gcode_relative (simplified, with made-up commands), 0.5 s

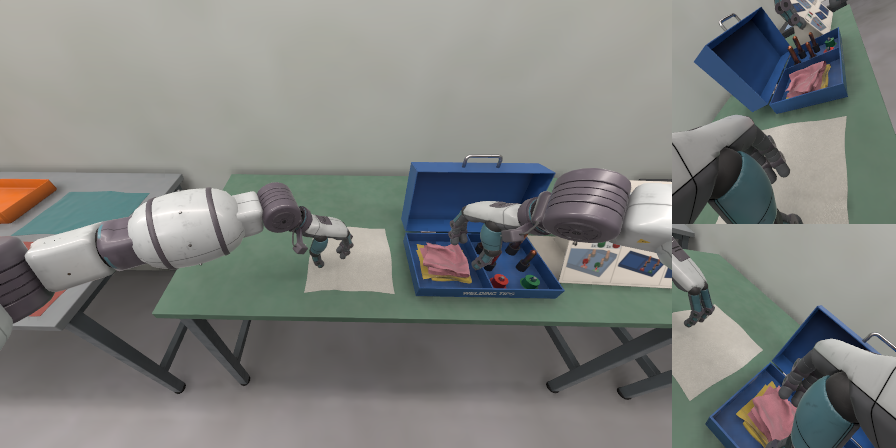R 585 -310 190, 0 -1 -100, 97 23 0, 55, tips 21 20 153, 30 95 155, 6 96 154. L 656 13 73, 0 0 -100, -52 85 0, 50, tips 22 -23 153, 30 -92 154, 6 -95 154. Base. Head 0 44. Camera 198 0 646, 72 0 -69, 0 -100 0

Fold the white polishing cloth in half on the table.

T1 G91 G1 X30.2 Y64.1 Z-22.3 A0.0 B-0.3 C-2.1 S54.9
T2 G91 G1 X14.8 Y16.7 Z3.9 A-0.1 B0.1 C12.9 S54.6
T2 M100 (index) 0.0 1.1 -0.5
